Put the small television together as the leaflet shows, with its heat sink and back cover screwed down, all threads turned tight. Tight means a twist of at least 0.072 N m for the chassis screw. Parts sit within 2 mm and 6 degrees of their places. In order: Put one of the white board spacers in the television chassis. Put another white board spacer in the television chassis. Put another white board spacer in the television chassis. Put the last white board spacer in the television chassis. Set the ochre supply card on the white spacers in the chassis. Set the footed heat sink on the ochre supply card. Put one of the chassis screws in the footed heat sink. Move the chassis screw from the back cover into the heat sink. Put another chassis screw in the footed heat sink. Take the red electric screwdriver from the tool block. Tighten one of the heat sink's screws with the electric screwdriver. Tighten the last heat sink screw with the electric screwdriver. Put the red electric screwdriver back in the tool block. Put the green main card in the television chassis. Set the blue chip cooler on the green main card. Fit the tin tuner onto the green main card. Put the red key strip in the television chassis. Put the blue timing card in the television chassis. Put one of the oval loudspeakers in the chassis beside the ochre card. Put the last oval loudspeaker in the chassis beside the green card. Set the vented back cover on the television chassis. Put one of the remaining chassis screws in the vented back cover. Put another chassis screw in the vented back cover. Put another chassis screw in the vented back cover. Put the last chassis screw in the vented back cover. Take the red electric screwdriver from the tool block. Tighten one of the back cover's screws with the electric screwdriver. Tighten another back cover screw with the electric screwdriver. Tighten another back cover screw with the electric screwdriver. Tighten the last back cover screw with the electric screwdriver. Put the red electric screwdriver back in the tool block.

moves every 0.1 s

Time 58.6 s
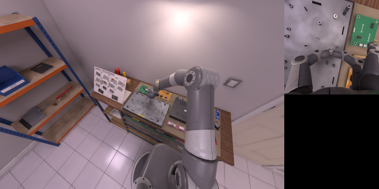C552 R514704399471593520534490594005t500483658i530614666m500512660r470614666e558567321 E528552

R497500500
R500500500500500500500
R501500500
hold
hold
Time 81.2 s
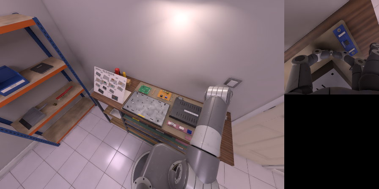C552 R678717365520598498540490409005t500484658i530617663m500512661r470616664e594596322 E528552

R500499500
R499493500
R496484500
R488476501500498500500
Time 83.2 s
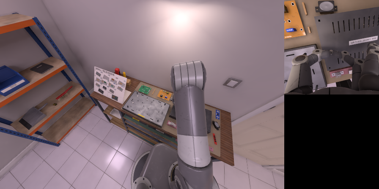C552 R586696373519598507576490436004t500484658i530614666m500512661r470611667e535554312 E528552

R440500505499491500500
R439500505500491500500
R439500504500491501500
R440500504500491501500
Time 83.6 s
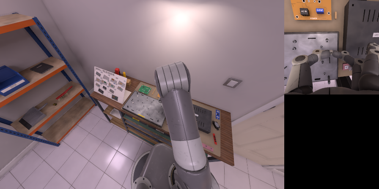C552 R555696375518598510586490449004t500484658i530614666m500512661r470611667e521554308 E528552

R440501505500492500500
R439502504500492500500
R440503504500492500500e475506492
R445506504500494501500
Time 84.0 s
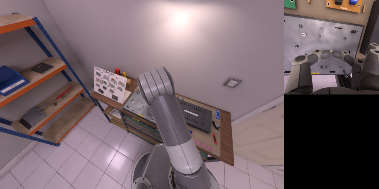C552 R528697378517598512591489460004t500484658i530614666m500512661r470611667e508556304 E528552

R452508503500495501500
R459510503500495500500
R466511502500496500500
R474510502
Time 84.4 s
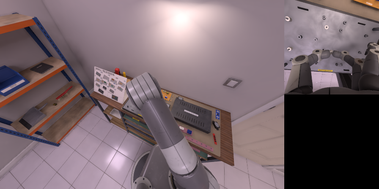C552 R509702379516598512594489467004t500484658i530614666m500512661r470611667e499561303 E528552

R481509502501498501500
R491505501
R498501500
R500499499500500500500
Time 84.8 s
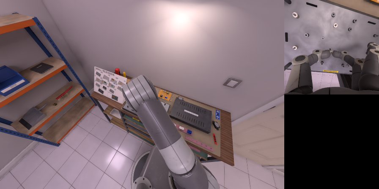C552 R504704380515598514594490468004t500484658i530614666m500512661r470611667e496564303 E528552

hold
R500500500
hold
hold
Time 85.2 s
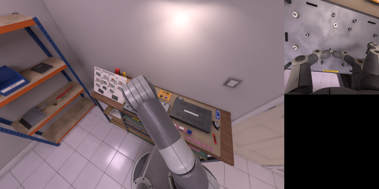C552 R504704379515598513594490468004t500484658i530614666m500512661r470611667e496564303 E528552

Rt500502499m500495497r500499501
hold
hold
R500503500
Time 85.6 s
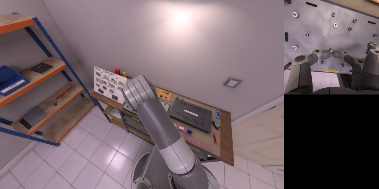C552 R504704379515598513594490468004t500484659i530614666m500512661r470611668e496564303 E528552

R499505500
R499506500
R500506500
R501506500
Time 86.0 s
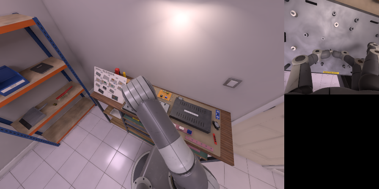C552 R503707380515598513594490468004t500484659i530614666m500512661r470610668e496566304 E528552

R500506500
R500507500
R500508500
R500507500
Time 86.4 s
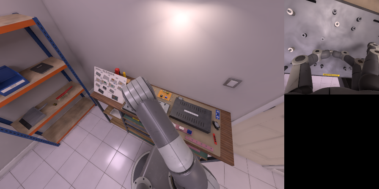C552 R503710380515598513594490468004t500484659i530614666m500512661r470610668e495568305 E528552

R500506500
hold
hold
hold
Rt500501499m500498499
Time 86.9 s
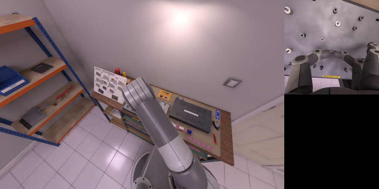C552 R503711380515598513594490468004t500484659i530614666m500512661r470610668e495569306 E528552

Rt500501500m500499500
Rt500498500m500502500
Rt500497500m500503500
Rt500495500m500505500
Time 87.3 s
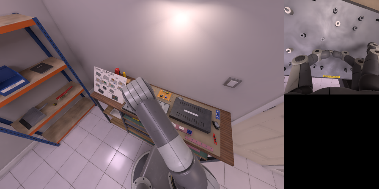C552 R503711380515598513594490468006t500483659i530614666m500513661r470610668e495569306 E528552

Ri500504497m500505500r500505497
Ri500507494r500509493
Rt500499499i500509493r500510492
Rt500500499i500507494
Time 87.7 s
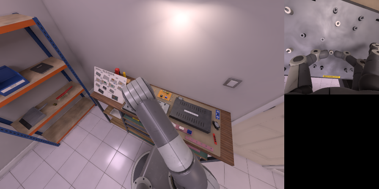C552 R503711380515598513594490468015t500479658i530619662m500517661r470616664e495569306 E528552

Ri500505496r500508493
Ri500503497
hold
Rr500503497
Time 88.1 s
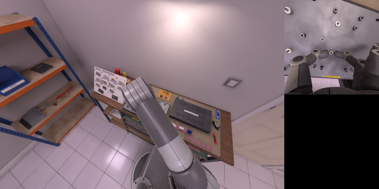C552 R503711380515598513594490468015t500480658i530623659m500518661r470620661e495569306 E528552

Ri500503497r500503497
hold
R501494500t500492500m500508499r500506494
R502482501t500484501m500517500
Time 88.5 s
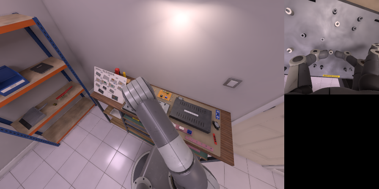C552 R504709380515598513594490468021t500477658i530622660m500521660r470618663e495568305 E528552

R506476503500495500500t500481507i500505496m500524512
R511480506499487501500t500476517m500523516
R517486510499481501500t500472516i500503497m500527515
R521487514498476501500t500470511m500527507
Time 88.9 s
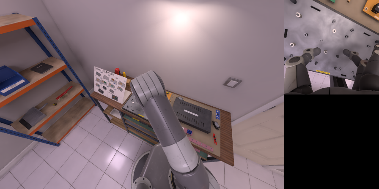C552 R508702382512598515598490486071t500453671i530625656m500547675r470619662e503561305 E528552

R522488514498473501500t500474505i500499500m500523503
R523491514498472501500t500483501
R522495514498471501500m500506500
R521496514498471501500i500501500
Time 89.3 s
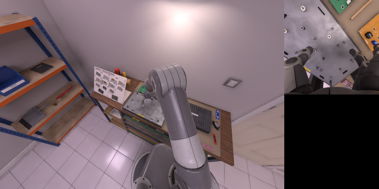C552 R519698389503599515594491534119t500428676i530624657m500570678r470619662e521557311 E528552

R521496514498471501500i500500501
R520497513498471501500i500500501
R520499512498471500500
R519499512498471500500
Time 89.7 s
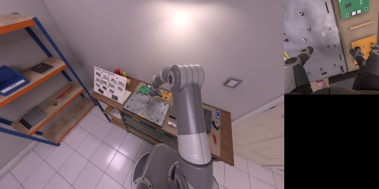C552 R527697395497599512569493572118t500428676i530624658m500570678r470619662e537558316 E528552

R518499513498471500500
R519499513499471499500i500501499
R519500512499471499500
R518500512498471499500
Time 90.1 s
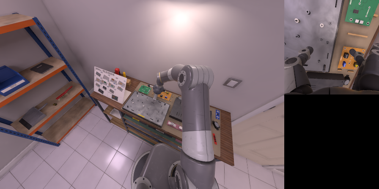C552 R536696401494600507530495595118t500428676i530623658m500570678r470619662e549563320 E528552

R518501512498471499500
R518501513499471499500i500502498
R519502512500471498500
R519502512500471498500
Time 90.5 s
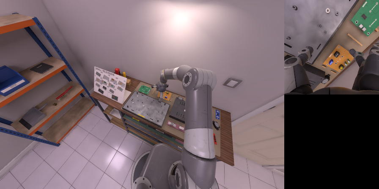C552 R544697406494600503485496599118t500428676i530623659m500570678r470619662e558570324 E528552

R519502513499471498500
R520503514499471498500
R520504514500471498500
R521505514501471498500
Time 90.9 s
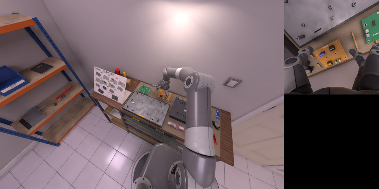C552 R553698412496600500443498582118t500428676i530623659m500570678r470619662e563578327 E528552

R521507514501471498500
R522509515501472498500
R521510514501476498500
R518510512501480499500
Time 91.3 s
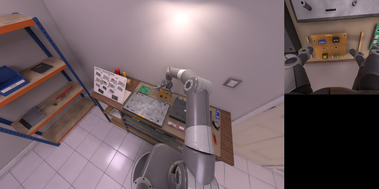C552 R561702417499600499418499557118t500428676i530623659m500570678r470619662e567588330 E528552

R512507508501487499500
R506503504500495499500
R501500501
hold
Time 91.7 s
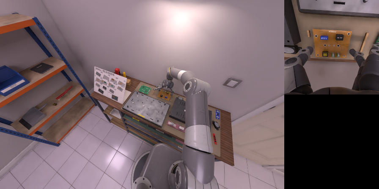C552 R565704420500600499411500546118t500428676i530623659m500570678r470619662e568592331 E528552

R500500499501500500500
hold
R500499500
hold
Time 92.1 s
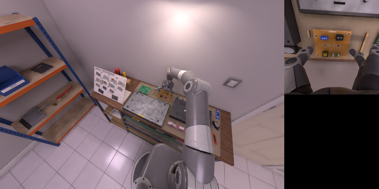C552 R565704420499600500411499546118t500428676i530623659m500570678r470619662e568591331 E528552

hold
R500499501
hold
hold
hold
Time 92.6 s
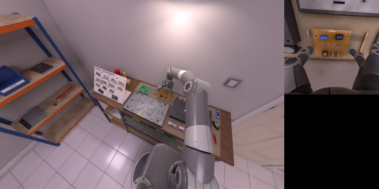C552 R565704420499600500411499546118t500428676i530623659m500570678r470619662e568591331 E528552

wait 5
R500500499
hold
R500500499
hold
hold
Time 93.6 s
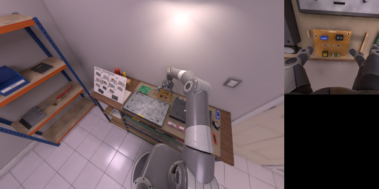C552 R565704419499600500411499546118t500428676i530623659m500570678r470619662e568591331 E528552

R500507500
R499513500
R499516500
R500515500
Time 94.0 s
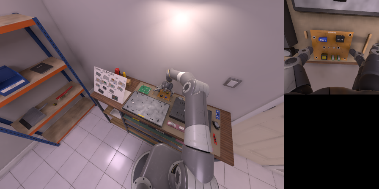C552 R564709419499600500411500546118t500428676i530623659m500570678r470619662e568594332 E528552

R500512499
R500508500
R500505500
hold
hold
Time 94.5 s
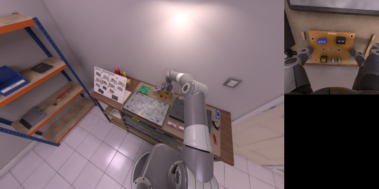C552 R564712420500600500411500546117t500429675i530623659m500569678r470619662e568597332 E528552

hold
Rt500505500i500502498m500495500
hold
Rm500495500
Rt500504500m500494500
Rm500494500
Rt500499501m500494501
Rt500501501i500502498m500494501
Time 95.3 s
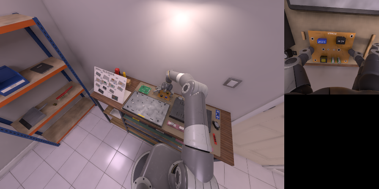C552 R564712420500600500411499546111t500430676i530622659m500565678r470619662e568597332 E528552

Rt500507501i500499501m500487501r500502498
Rt500513501i500495504m500481500r500498501
Ri500492506m500481500r500495504
Rt500514501i500491507m500479500r500495504
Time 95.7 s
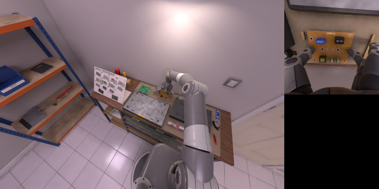C552 R564712420499600500411499546106t500433676i530616665m500562678r470612667e568597332 E528552

Ri500492506r500496503
Ri500492505
Rt500514500r500498501
Ri500496503r500498501
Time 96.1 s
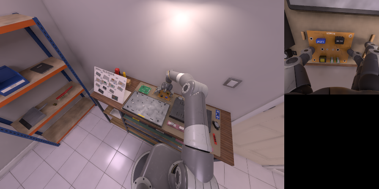C552 R564712420499600500411499546105t500433676i530607671m500562678r470609670e568596332 E528552

R501498499i500494504m500478499
R500491499i500494503r500496502
R495481498i500501499r500495503
R487474495
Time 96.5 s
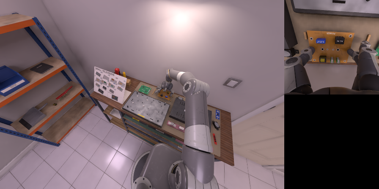C552 R563707419499600500411499546105t500433676i530599675m500562678r470605672e568593331 E528552

R476471491r500495503
R464471487e489470491
R455475484e485472492
R449483482
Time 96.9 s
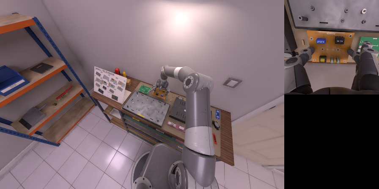C552 R546695413500600501411499546106t500433676i530603673m500562678r470601674e563580328 E528552

R445490481
R444496480
R445499479
R446502480
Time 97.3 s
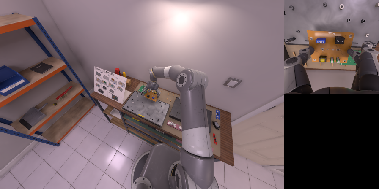C552 R521694404500600500411500546107t500431676i530603673m500562678r470601674e552573326 E528552

R449504482
R453507483
R460509485
R467510487
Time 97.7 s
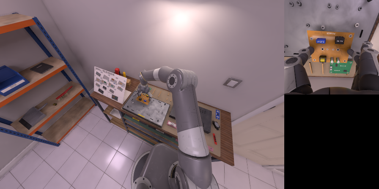C552 R503697398500600500411500546108t500431676i530603673m500562678r470601674e541572325 E528552

R474510490
R480509493
R487507496
hold
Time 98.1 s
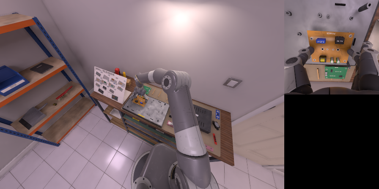C552 R494701395500600500411500546108t500431676i530603673m500562678r470601674e536574326 E528552

R500500499
hold
hold
hold
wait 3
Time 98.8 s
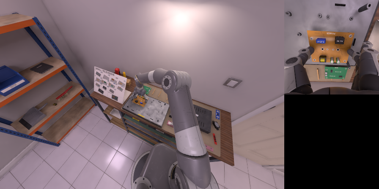C552 R494701395499600500411499546108t500431676i530603673m500562678r470601674e536574326 E528552

R498500500
R498502500
R499504500
R500505500
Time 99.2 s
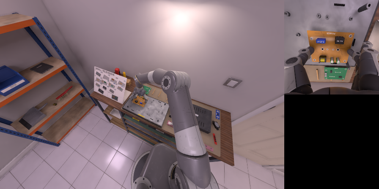C552 R493702395500600500411500546108t500431676i530603673m500562678r470601674e535575326 E528552

R500506500
R500506500
R500505500
R500504500
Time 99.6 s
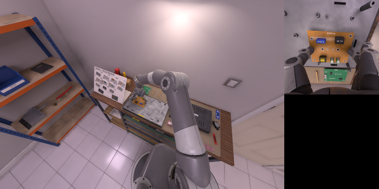C552 R493705395500600500411500546108t500431676i530603673m500562678r470601674e535577327 E528552

R500504500
hold
hold
Rt500513501i500505497m500483500
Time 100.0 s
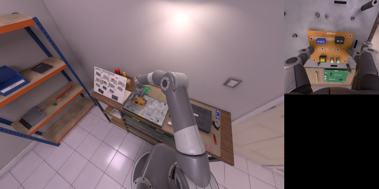C552 R493706395500600500411500546108t500431676i530603673m500562678r470601674e535578327 E528552

Rt500505500i500502499m500494500
Rt500499500i500499500m500501500
Rt500498500i500498501m500502500
Rt500496500m500504500
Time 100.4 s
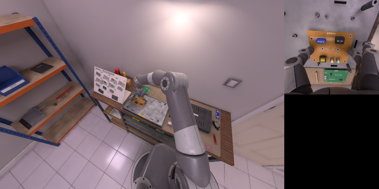C552 R493706395500600500411500546109t500431676i530602674m500563678r470601674e535577327 E528552

Rt500495501m500505500
Rt500490500i500510494m500512500r500511493
Rt500487500i500514490m500510500r500517489
Rt500486499i500512491r500518487
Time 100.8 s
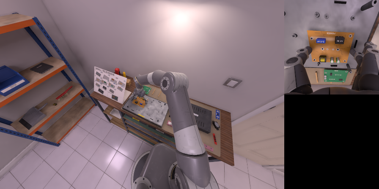C552 R493706395500600500411500546128t500422676i530610669m500573678r470609669e535577327 E528552

Rt500491499i500511492r500512491
Rt500501500i500510492r500506495
Rt500506501i500508493r500508493
Rt500509501r500508493
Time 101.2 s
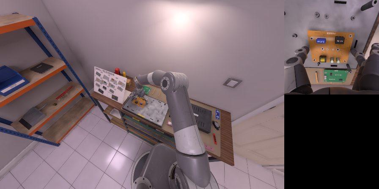C552 R493706395500600500411500546135t500417676i530622659m500575678r470620662e535578327 E528552

Rt500506500r500505496
Ri500502499r500504496
Rr500501498
Rr500501499
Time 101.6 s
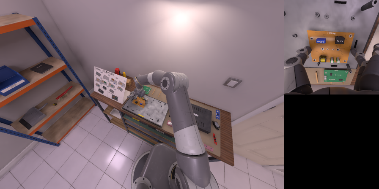C552 R493706395500600500411500546130t500422676i530625657m500575678r470624657e535577327 E528552

hold
hold
R503489498500501500500t500503500m500497500
R506480495500504500500t500511500m500489500
